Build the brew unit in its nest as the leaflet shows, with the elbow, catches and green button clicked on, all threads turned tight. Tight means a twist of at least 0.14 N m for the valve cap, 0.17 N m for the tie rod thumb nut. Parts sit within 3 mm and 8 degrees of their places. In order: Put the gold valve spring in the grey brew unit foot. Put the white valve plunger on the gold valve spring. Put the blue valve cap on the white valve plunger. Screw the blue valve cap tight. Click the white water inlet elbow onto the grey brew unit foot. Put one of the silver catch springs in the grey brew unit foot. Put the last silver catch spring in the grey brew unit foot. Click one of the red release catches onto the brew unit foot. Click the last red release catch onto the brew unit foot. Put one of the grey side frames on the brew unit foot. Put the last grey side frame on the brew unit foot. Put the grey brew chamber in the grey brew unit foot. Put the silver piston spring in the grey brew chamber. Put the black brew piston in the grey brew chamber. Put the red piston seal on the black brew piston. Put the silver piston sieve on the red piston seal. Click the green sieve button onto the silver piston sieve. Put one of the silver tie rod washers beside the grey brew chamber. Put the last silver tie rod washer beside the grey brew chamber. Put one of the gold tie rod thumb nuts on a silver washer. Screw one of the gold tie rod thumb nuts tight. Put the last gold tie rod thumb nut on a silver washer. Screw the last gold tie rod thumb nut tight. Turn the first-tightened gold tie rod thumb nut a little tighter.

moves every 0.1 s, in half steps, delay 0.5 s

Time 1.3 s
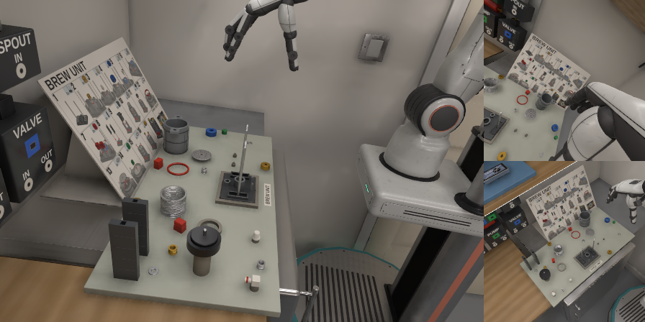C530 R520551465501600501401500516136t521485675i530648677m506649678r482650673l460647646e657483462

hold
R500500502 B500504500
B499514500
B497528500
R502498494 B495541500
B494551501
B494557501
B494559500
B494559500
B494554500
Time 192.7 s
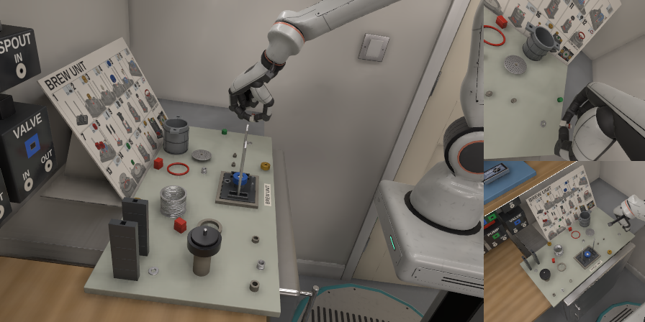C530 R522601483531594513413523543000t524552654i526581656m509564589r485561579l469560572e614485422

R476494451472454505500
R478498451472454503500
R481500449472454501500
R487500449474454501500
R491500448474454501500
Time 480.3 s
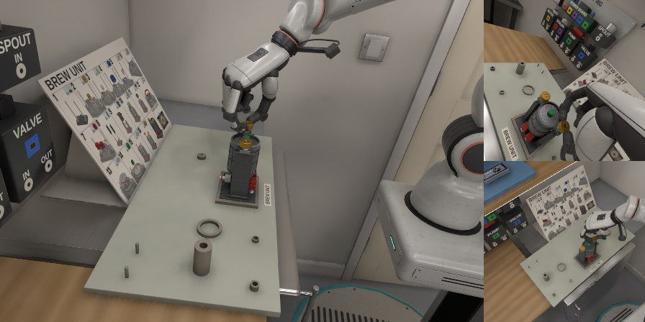C530 R514583428500600501411500454003t514549655i534582657m509563598r486558588l469558580e631481412

Rt503499499i498501499
Rt502496499i499504499
Rt501496499i500505499
Rt496498500i504503500
Rt490501500i510499500
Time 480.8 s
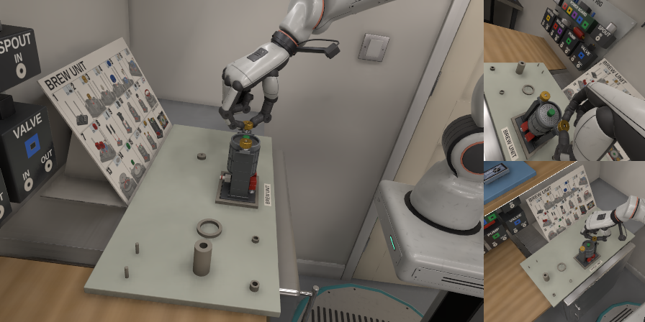C530 R514583428500600500411500454007t523545655i526584657m509563598r486558588l469558580e630481412

Rt487505500i513495500
Rt489506500i511494500
Rt495507500i504494500
Rt502508499i498493499
Rt506509498i495491497
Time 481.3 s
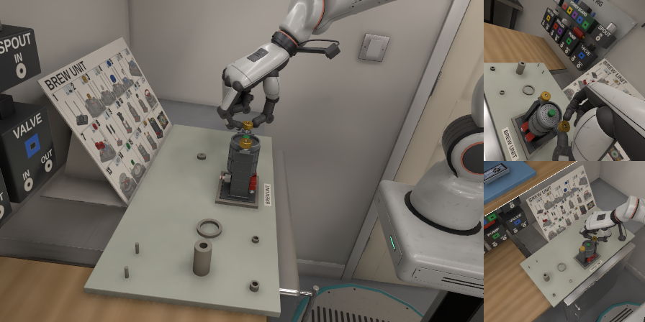C530 R514583428500600500411500454014t519541654i530589656m509563598r486558588l469558580e631481412

Rt507506499i495493498
Ri496495498
Rt506504498i495495497
Rt508504498i495496497
Rt509504497i495496496
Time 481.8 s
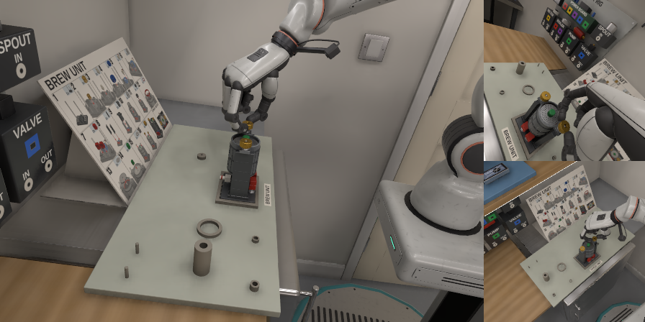C530 R514583428500600501411500454000t511550654i538580656m509563598r486558588l469558580e631481412

Rt510505497i495496497
Rt509506497i494495497
Rt509506497i495494497
Rt508507497i496494497
Rt504500499i498501499
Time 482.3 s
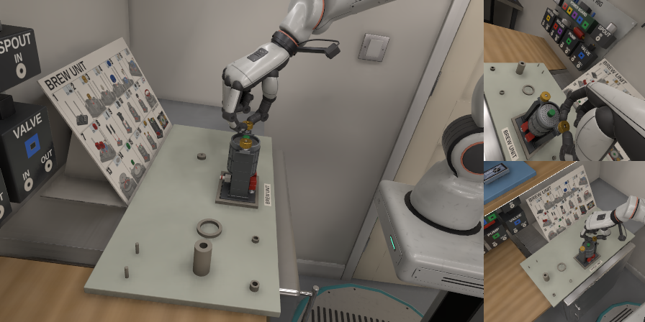C530 R514583428500600501411500454004t515548655i534582657m509563598r486558588l469558580e631481412

Rt502498500i499503500
Rt501496500i500505500
Rt499497500i503503500
Rt493500500i508501500
Rt488503500i512497500
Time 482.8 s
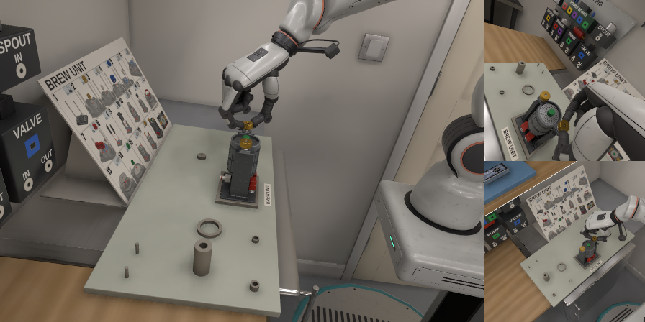C530 R514583428500600500411500454008t523544655i525585656m509563598r486558588l469558580e630481412

Rt487506500i512494500
Rt492506499i506494499
Rt499507499i500493499
Rt505509498i496492498
Rt506509498i495491497
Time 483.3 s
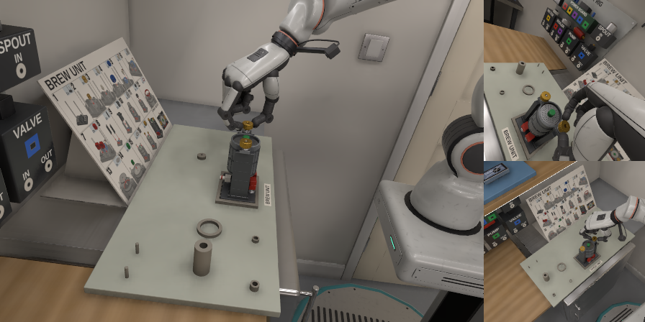C530 R514583428500600500411500454012t517542655i533588657m509563598r486558588l469558580e631481412

Rt506506499i496494498
R502500500t507505498i496495497
Rt508504498i495496497
Rt509504498i495496497
Rt509504497i494496497
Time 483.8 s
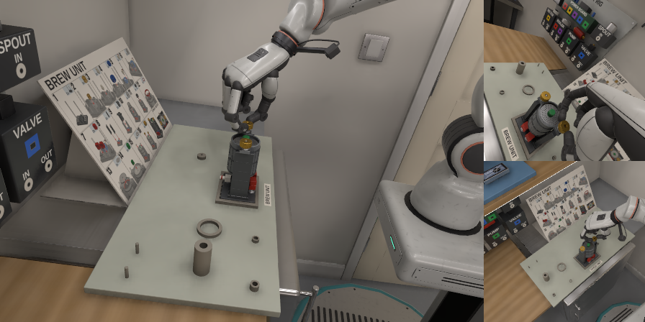C530 R514583428500600501411500454000t511550654i538580656m509563598r486558588l469558580e631481412

Rt510505497i494495497
Rt510506497i495495497
Rt509507497i496494497
Rt507508497
R502500498t503499500i498502500
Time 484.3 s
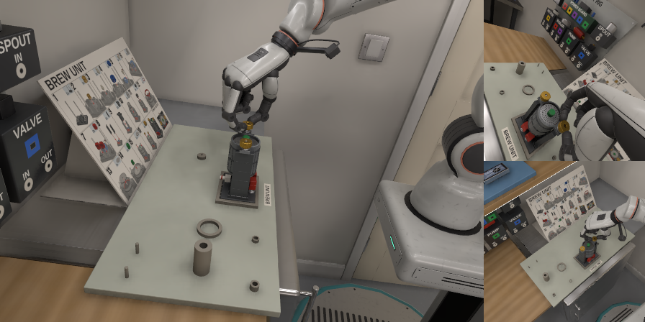C530 R514583428500600500411500454004t516547655i533583657m509563598r486558588l469558580e631481412

Rt502496500i500505500
R502500498t500496500i501504500
Rt495498499i505502499
Rt489502500i510498500
Rt487505500i513495500
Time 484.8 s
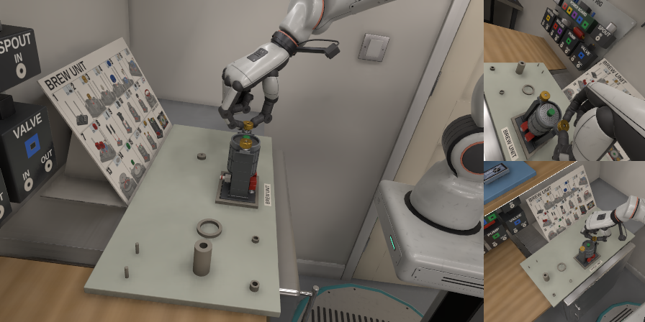C530 R514583428500600500411500454008t523544654i526585657m509563598r486558588l469558580e630481412

Rt490506500i509494500
Rt497507499i503494499
Rt503508499i497492498
Rt506509498i495491497
Rt506507499
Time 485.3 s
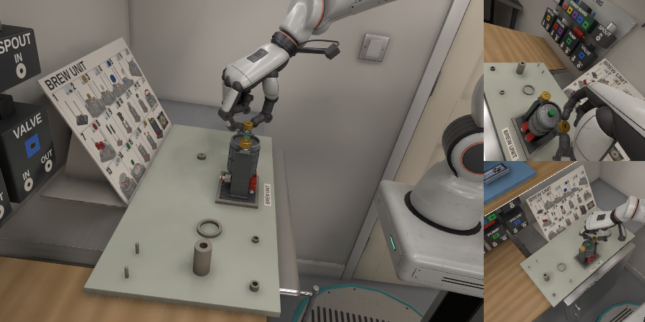C530 R514584428500600500411500454011t514543654i536587656m509563598r486558588l469558580e630481412

Rt507506498i496495497
Rt507505498i495495497
Rt508504497i494496497
Rt509505497i494496497
Rt510505497i494495497
